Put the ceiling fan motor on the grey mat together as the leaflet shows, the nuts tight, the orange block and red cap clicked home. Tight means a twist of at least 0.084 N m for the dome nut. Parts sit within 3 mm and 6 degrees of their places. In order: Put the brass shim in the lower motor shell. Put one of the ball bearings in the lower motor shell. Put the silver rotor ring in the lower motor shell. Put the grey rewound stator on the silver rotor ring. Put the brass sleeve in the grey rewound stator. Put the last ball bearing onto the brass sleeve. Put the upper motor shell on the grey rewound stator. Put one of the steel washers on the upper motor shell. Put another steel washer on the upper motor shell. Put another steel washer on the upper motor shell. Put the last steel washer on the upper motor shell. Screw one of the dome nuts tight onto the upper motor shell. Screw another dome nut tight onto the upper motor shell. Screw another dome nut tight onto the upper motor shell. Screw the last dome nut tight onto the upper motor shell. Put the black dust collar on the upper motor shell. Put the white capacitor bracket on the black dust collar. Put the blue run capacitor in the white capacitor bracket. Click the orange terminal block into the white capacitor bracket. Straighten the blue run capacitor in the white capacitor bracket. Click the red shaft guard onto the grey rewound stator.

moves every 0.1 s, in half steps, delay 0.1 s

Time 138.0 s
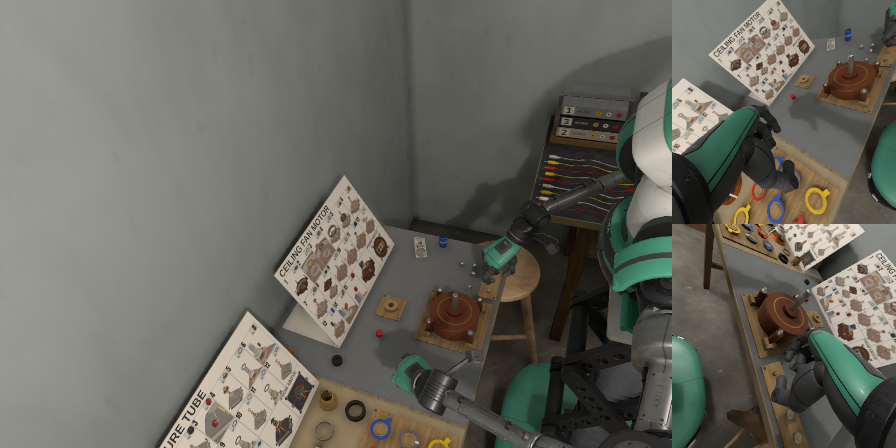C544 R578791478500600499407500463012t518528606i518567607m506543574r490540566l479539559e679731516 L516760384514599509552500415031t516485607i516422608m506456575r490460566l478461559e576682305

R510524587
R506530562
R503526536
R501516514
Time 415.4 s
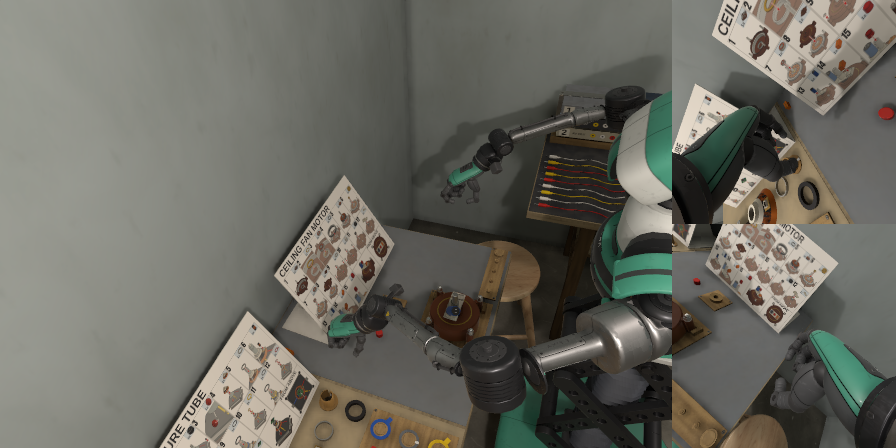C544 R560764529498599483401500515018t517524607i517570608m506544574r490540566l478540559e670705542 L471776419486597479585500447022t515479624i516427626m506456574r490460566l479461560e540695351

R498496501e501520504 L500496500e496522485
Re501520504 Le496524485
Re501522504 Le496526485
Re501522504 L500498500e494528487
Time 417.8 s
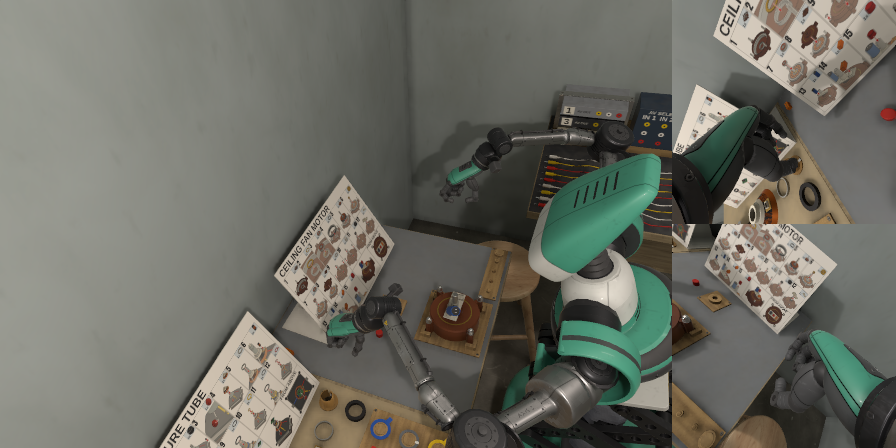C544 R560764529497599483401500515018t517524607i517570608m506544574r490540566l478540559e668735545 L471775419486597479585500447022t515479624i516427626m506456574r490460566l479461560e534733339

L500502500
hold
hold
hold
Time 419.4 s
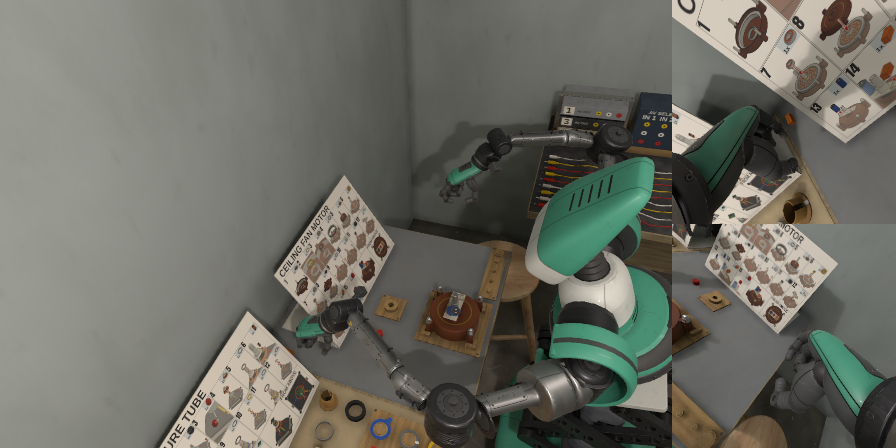C544 R560764529498599483401500515018t517524607i517570608m506544574r490540566l478540559e667736545 L446788429488597481585500447022t515479624i516427626m506456574r490460566l479461560e524740358

L457522517
L473512511501500502500
L488506504
hold
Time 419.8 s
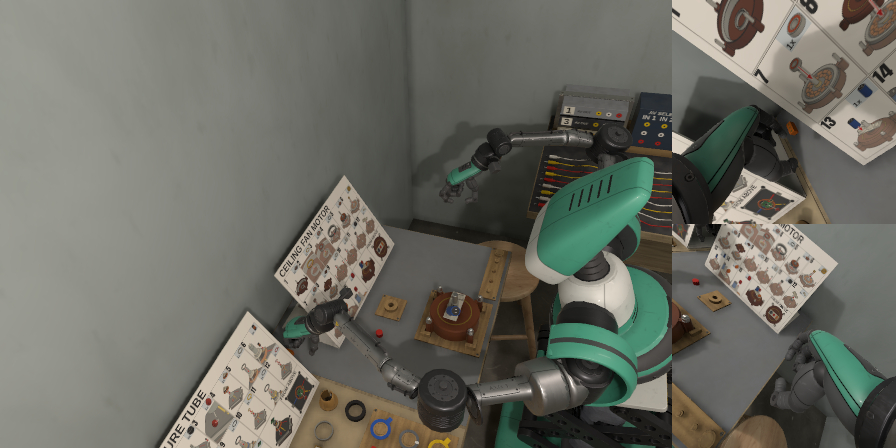C544 R560764529498599483401500515018t517524607i517570608m506544574r490540566l478540559e667736545 L440791432488597481585500447022t515479624i516427626m506456574r490460566l479461560e523742365

L500500500500500500500
hold
hold
hold
L483510508498500501500t500502500i500498500e495498522
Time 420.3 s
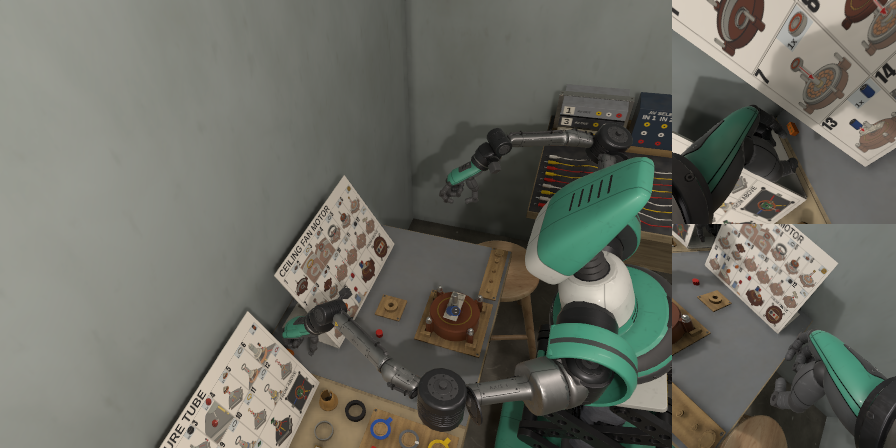C544 R560764529498598483401500515018t517524607i517570608m506544574r490540566l478540559e667736545 L440791432488597481585500447022t515479624i516427626m506456574r490460566l479461560e523742365

L465518518
L452524523497500503500
L450524524497500503500
L463530517
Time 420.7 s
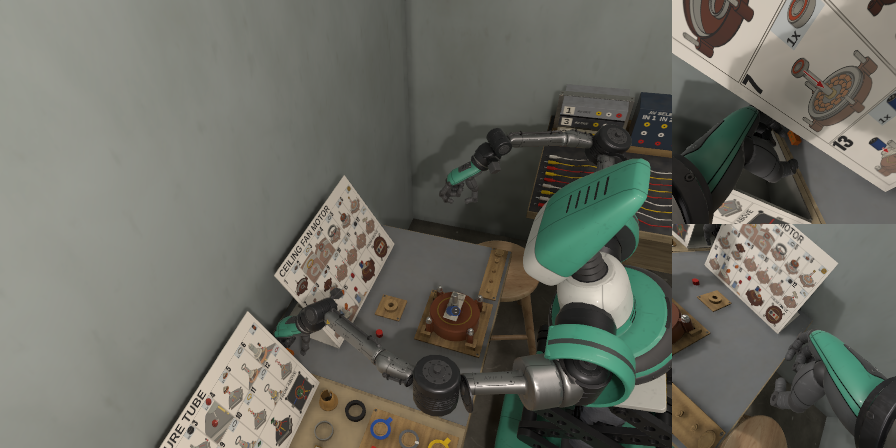C544 R560764529498599483401500515018t517524607i517570608m506544574r490540566l478540559e667737545 L432795435487597479585500447025t515481624i516425626m506456574r490460566l479461560e521744374

L476534512500500503500
L487532506
R499500498 L494524502
hold
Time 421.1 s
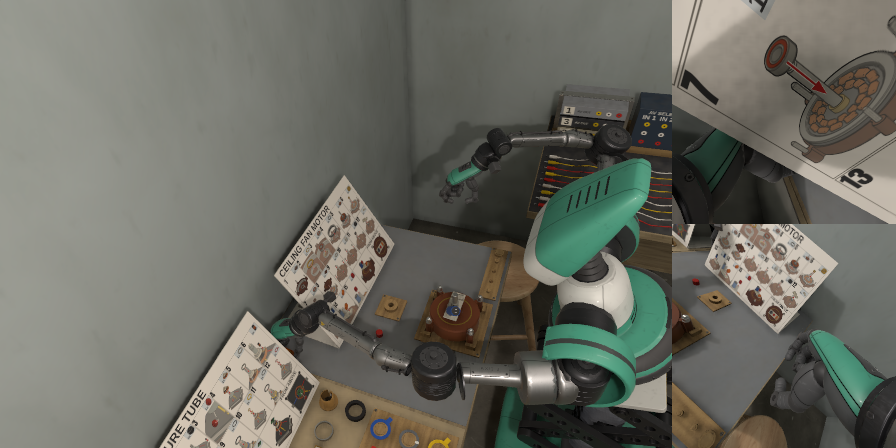C544 R560764529498599483401500515018t517524607i517570608m506544574r490540566l478540559e667737545 L427802438487597479585500447025t515481624i516425626m506456574r490460566l479461560e521749384

L500504500
hold
Lt500497500i500503500
Lt500495500i500506500
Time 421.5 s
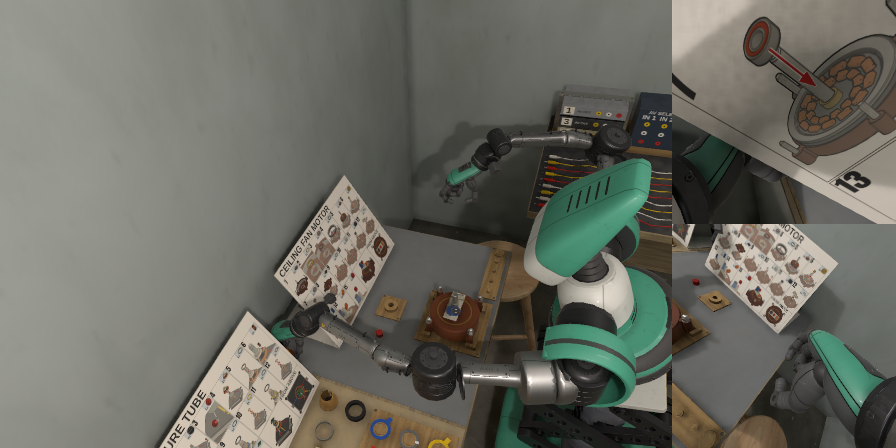C544 R560764529498598483401500515018t517524607i517570608m506544574r490540566l478540559e667737545 L427803438486597479585501447025t515481624i516425626m506456574r490460566l479461560e521750385

Lt500495500
Lt500496500i500506500
Lt500496500i500506500
Lt500496500i500506500
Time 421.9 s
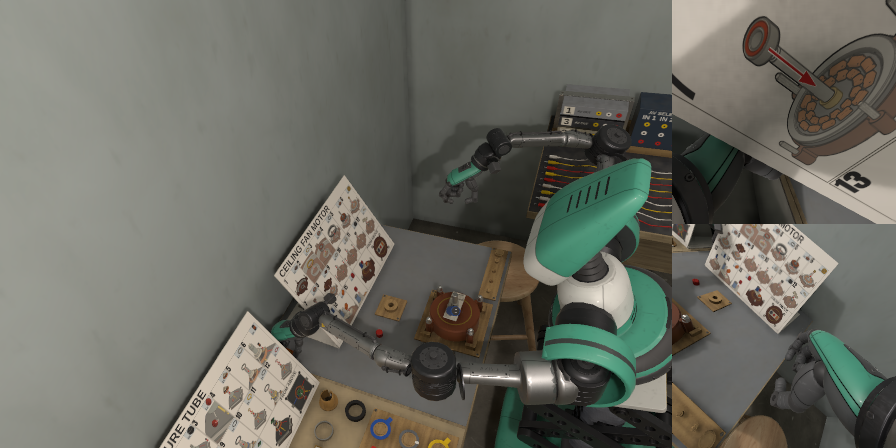C544 R560764529498598483401500515018t517524607i517570608m506544574r490540566l478540559e667737545 L427803438486597479585501447016t515475624i516432626m506456574r490460566l479461560e521750385

Lt500501500i500502500
Lt500494499i500507498m500500499r500500499l500500499
Lt501487497i502513496m500500497r500500497l501500497
Lt501482495i502517494
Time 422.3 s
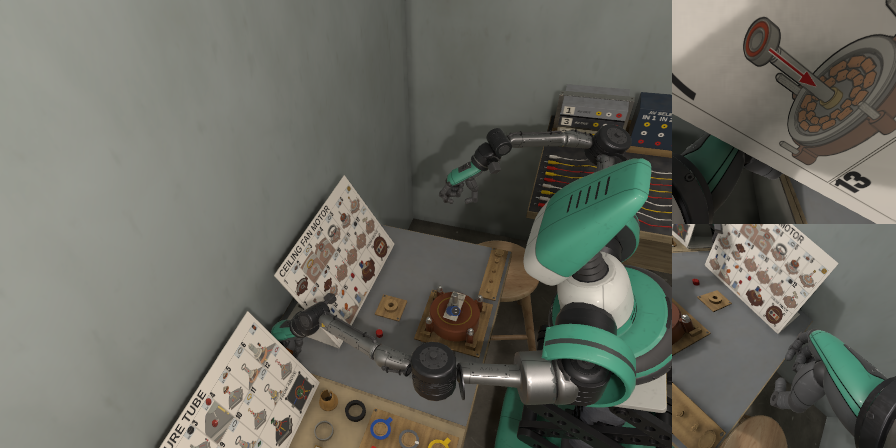C544 R560764529498598483401500515018t517524607i517570608m506544574r490540566l478540559e667737545 L427803438486597479585501447013t515474625i515436626m506456573r490460565l479461559e521750385

Lm500500497r500500497l501499497
Lt501481495i502517495m500500497r500500497l501500497
Lt502482495m500500497r500500497l501500498
Lm500500497r500500497l500500498
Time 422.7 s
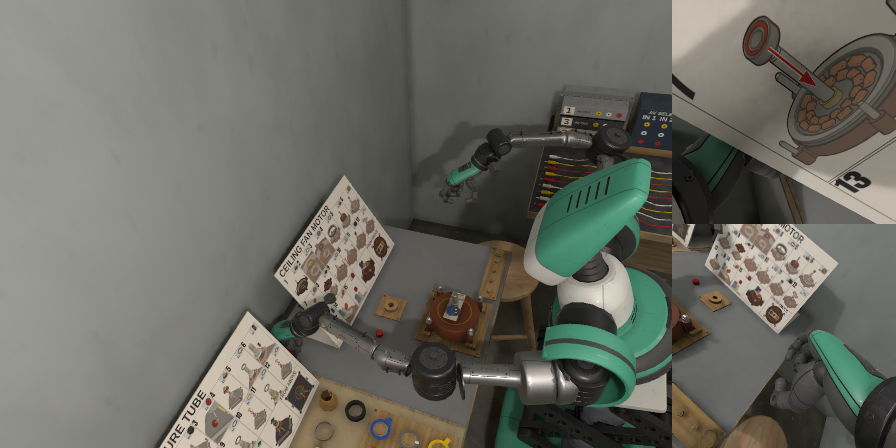C544 R560764529498598483401500515018t517524607i517570608m506544574r490540566l478540559e667737545 L427803438486597479585501447012t515473624i515436626m507456569r490460561l479461555e521750385

hold
L502496499m500500497r500499497l500500498
L506480498
L513462494i503518494m500500497r500499498l500499498
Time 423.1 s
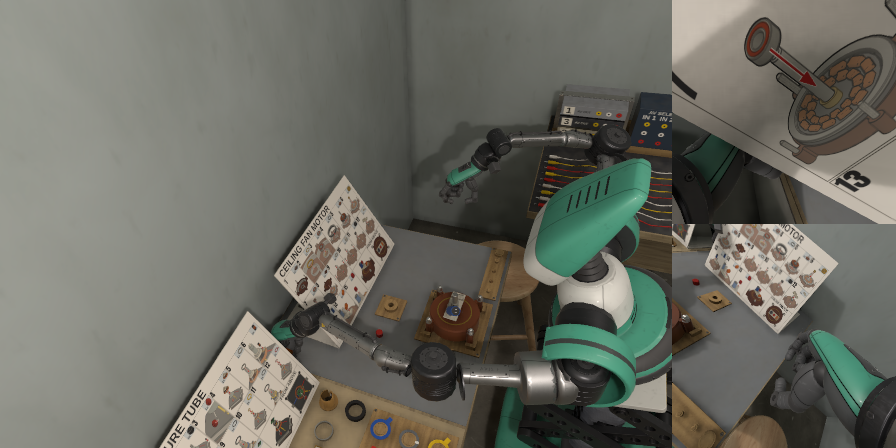C544 R560764529498598483401500515018t517524607i517570608m506544574r490540566l478540559e667737545 L427802438486597479585501448012t515473624i515436626m507456566r490460559l479460553e521750385

L530454486
L545458476t501482495m500499498r499499499e501464428
L556460473
L560460472499500498500m500499499r500499499l500499499
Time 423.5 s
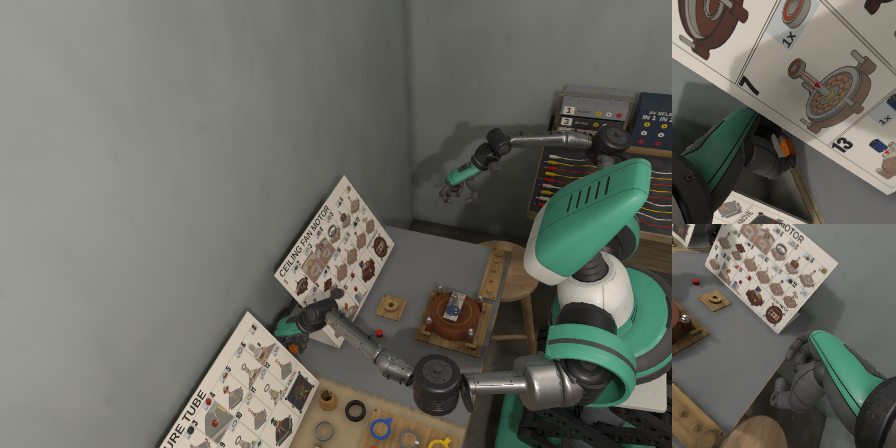C544 R560764529498598483401500515018t517524607i517570608m506544574r490540566l478540559e667737545 L434793434486597479585501447013t515473624i515436626m507455564r490459557l478459552e521744374

L567456472499496498500
L574450471499490498500
L581446470499488498500e521466440
L586444472499486498500
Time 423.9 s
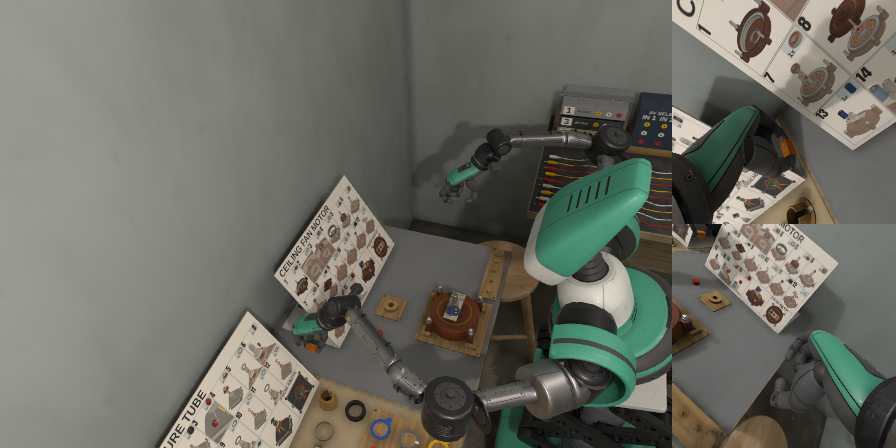C544 R560764529498598483401500515018t517524607i517570608m506544574r490540566l478540559e667737545 L452782428487597478588501452013t515473624i515436626m507455563r490458556l478459551e525736355

L590446481499486498500
L595452493499488498500
L597460512497492497500
L597470528
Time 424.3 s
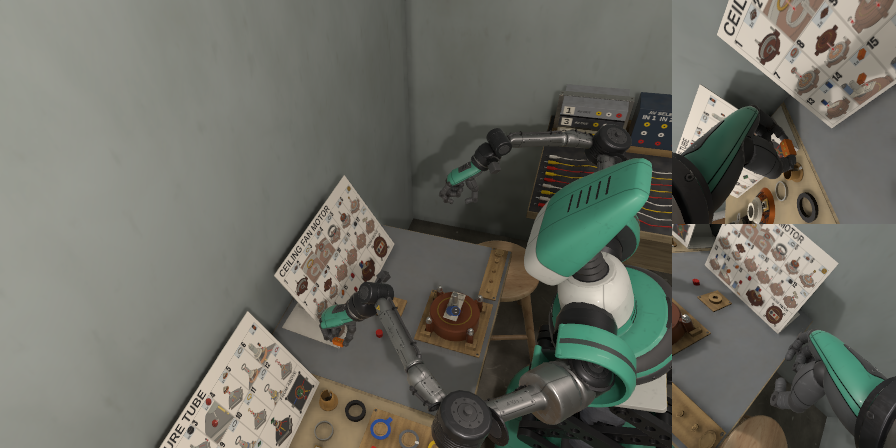C544 R560764529498598483401500515018t517524607i517570608m506544574r490540566l478540559e667737545 L469773425488597477591501459013t515473624i515436626m507455563r490458556l478459551e529733348

L595478542e498478514
L594484550e497474528
L593488556e493474539
L592492557e490478549
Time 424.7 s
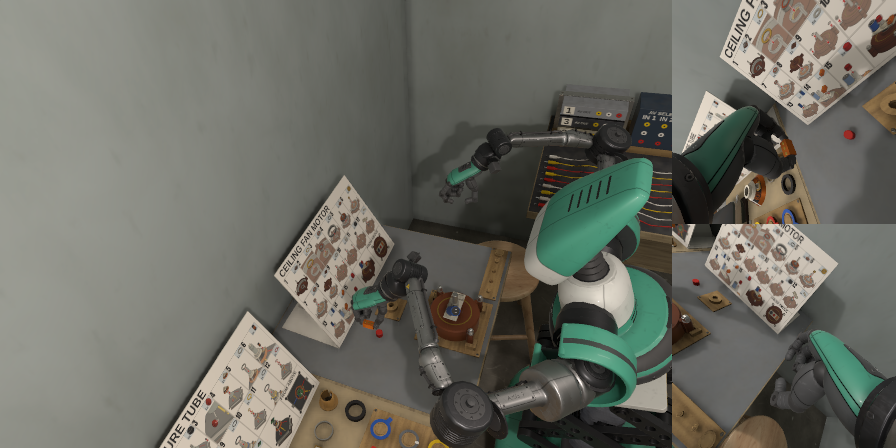C544 R560764529498598483401500515018t517524607i517570608m506544574r490540566l478540559e667737545 L489769435489596476592500460013t515473624i515436626m507455563r490458556l478459551e529728351

L590490558502500499500e493476555
L591488555e495474558
L592490554e496476562
L591488555e500474570
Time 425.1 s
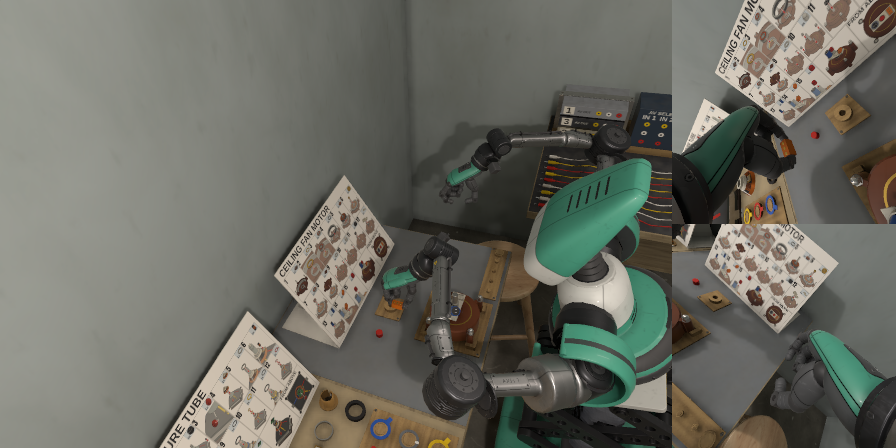C544 R560764529498599483401500515018t517524607i517570608m506544574r490540566l478540559e667737545 L509767447489597476592500460013t515473624i515436626m507455563r490458556l478459551e527723362

L591490555e502478576
L589490554e506478575
L589502544e510482574
L588514532e516476562
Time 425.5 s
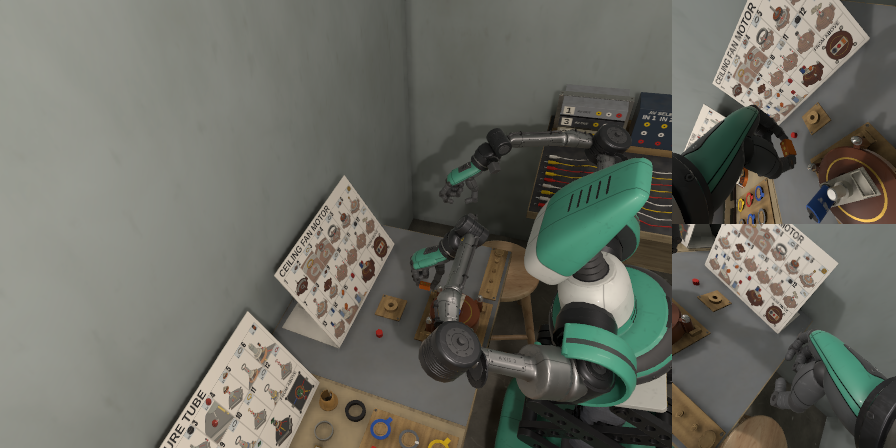C544 R560764529498599483401500515018t517524607i517570608m506544574r490540566l478540559e667737545 L528766459489597476592500460013t515473624i515436626m507455563r490458556l478459551e528718377

L579528516e519470543
L568538502e515482534
L543546496e504504527
L520544497e498510517
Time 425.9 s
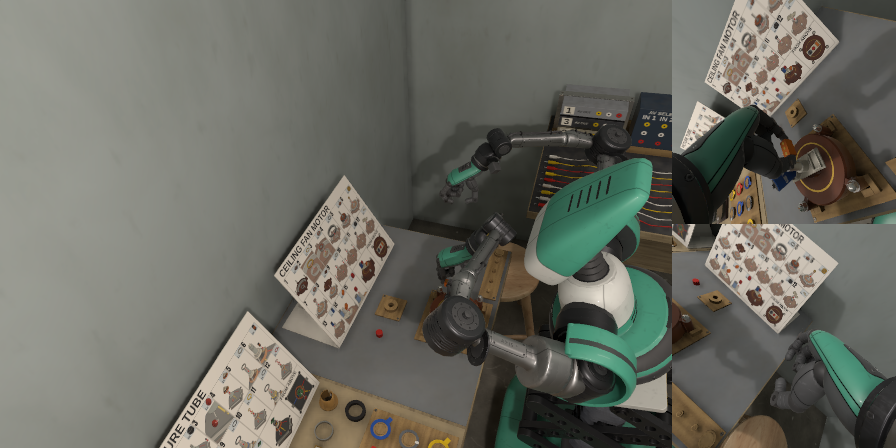C544 R560764529498598483401500515018t517524607i517570608m506544574r490540566l478540559e667737545 L544772462489597476592500460013t515473624i515436626m507455563r490458556l478459551e531713388

L506530498e495512507
L502514499e497508503
L500504500
hold
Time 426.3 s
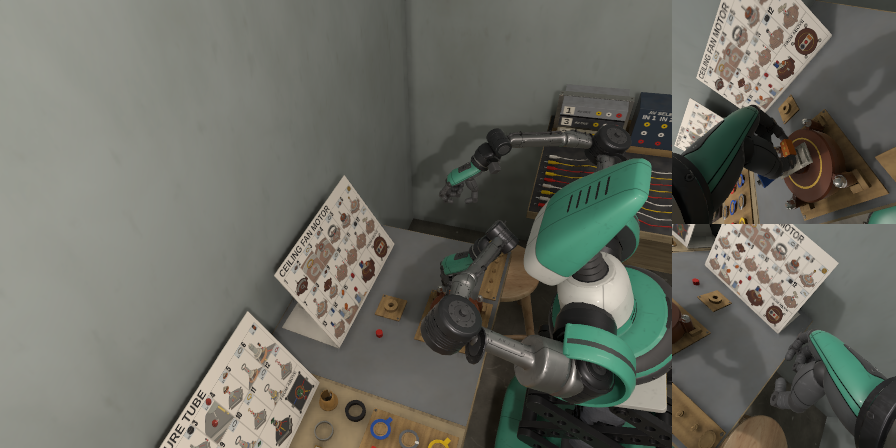C544 R560764529498598483401500515018t517524607i517570608m506544574r490540566l478540559e667737545 L545778461490597476592500460013t515473624i515436626m507455563r490458556l478459551e530715390

hold
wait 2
L510504500500504500500
L517506499500510500500
L519508498500512500500
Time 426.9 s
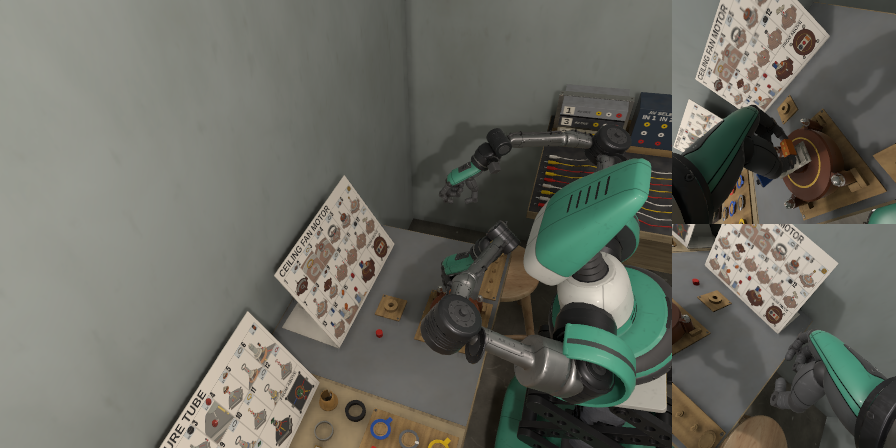C544 R560764529498598483401500515018t517524607i517570608m506544574r490540566l478540559e667737545 L547779461489597476590500457013t515473624i515436626m507455563r490458556l478459551e530716391

L514506499500508500500
L507506499500504500500
L503504500
hold
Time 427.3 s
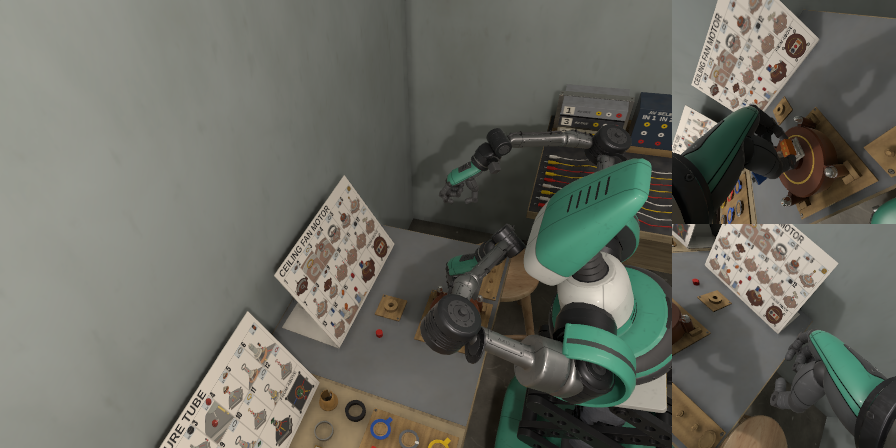C544 R560764529498598483401500515018t517524607i517570608m506544574r490540566l478540559e667737545 L549780461488597477588500453013t515473624i515436626m507455563r490458556l478459551e530716391

hold
hold
hold
L500500500
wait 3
L502500499499498498500
L500500497500494497500
L497500497502492496500
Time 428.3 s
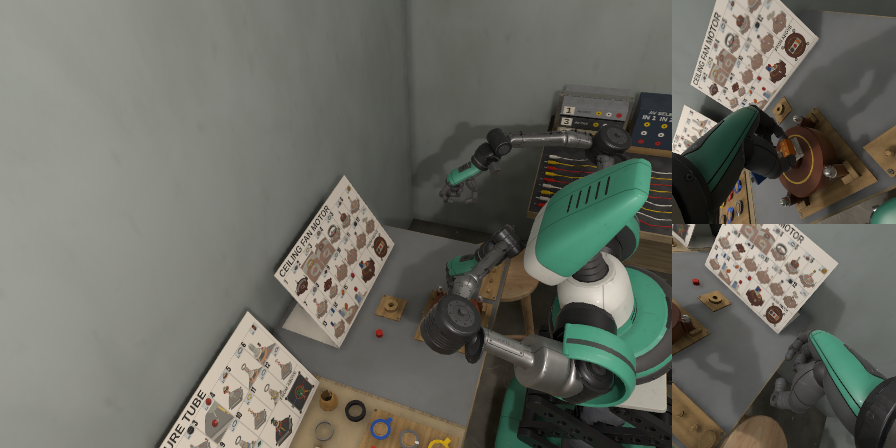C544 R560764529498598483401500515018t517524607i517570608m506544574r490540566l478540559e667737545 L549781461488597476589499454013t515473624i515436626m507455563r490458556l478459551e530716391

L497500497503494497500
L499502498502496499500
L500504500
L500508500
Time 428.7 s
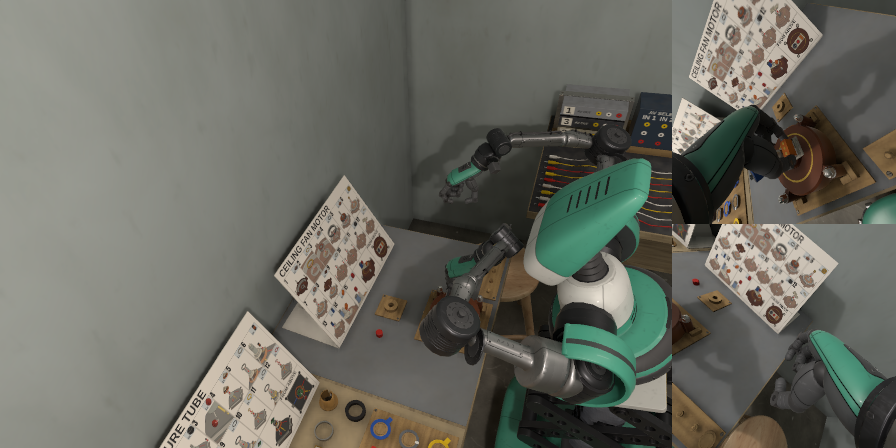C544 R560764529498598483401500515018t517524607i517570608m506544574r490540566l478540559e667737545 L549781461491597478591498458013t515473624i515436626m507455563r490458556l478459551e530717391

L500508500
L500508500
L502508499
L502506499
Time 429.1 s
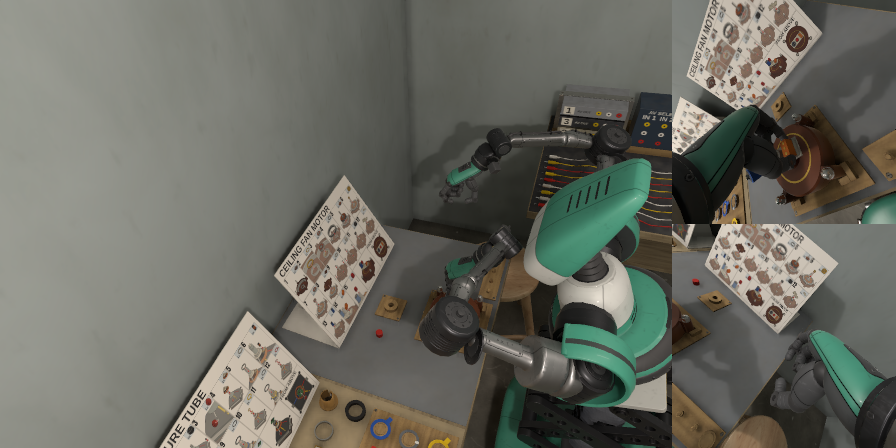C544 R560764529498598483401500515018t517524607i517570608m506544574r490540566l478540559e667737545 L548783461491597477591498458013t514473624i515436626m507455563r490458556l478459551e529718391

L500498500
hold
hold
hold
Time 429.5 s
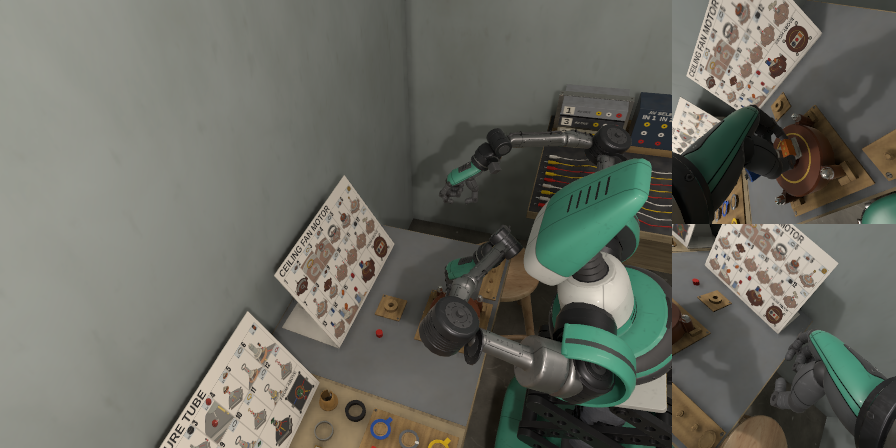C544 R560764529498598483401500515018t517524607i517570608m506544574r490540566l478540559e667737545 L548783461491597477591498458013t514473624i515436626m507455563r490458556l478459551e529718391

hold
hold
L500500500500494500500t504477493i504522492r499499500
L498498501500488500500t506462483i507536482m500501501r499499501l500500501
L497498503500488500500t508452473i510546471
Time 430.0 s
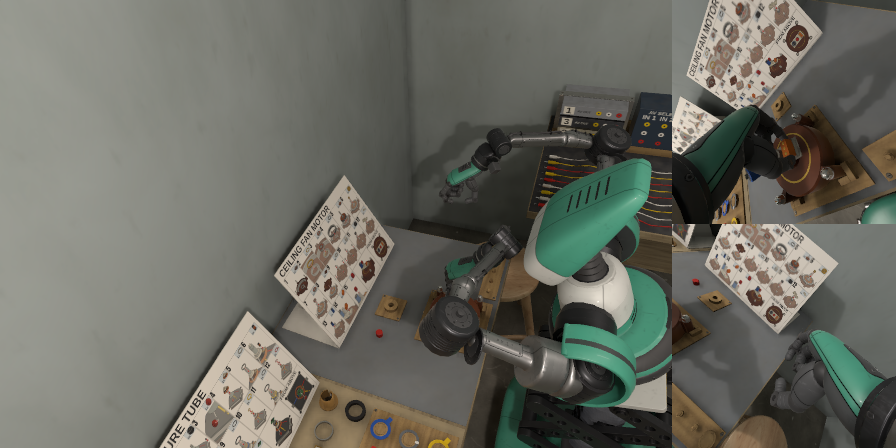C544 R560764529498598483401500515018t517524607i517570608m506544574r490540566l478540559e667737545 L548783461492597477591498459013t514473624i515436626m507455563r490458556l478459551e530718392

L498500501500490500500t506462483i507537481r500499500
Lt501487497i502514496m500499499r500500499l500500499
Lt499503501i500501500
Lt500503500i500499500
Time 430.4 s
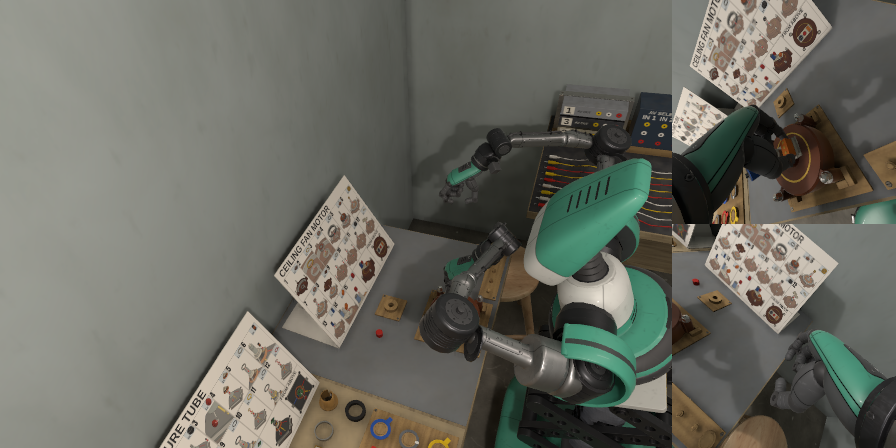C544 R560764529498598483401500515018t517524607i517570608m506544574r490540566l478540559e667737545 L548782461494597477594498466011t514472624i515435626m507456564r490457557l478458552e530718393

L500500500t500502500i500498500
Lt500502500i500498500
Lt501504500i501497500
Lt501503500m500500501r500501501l501500501
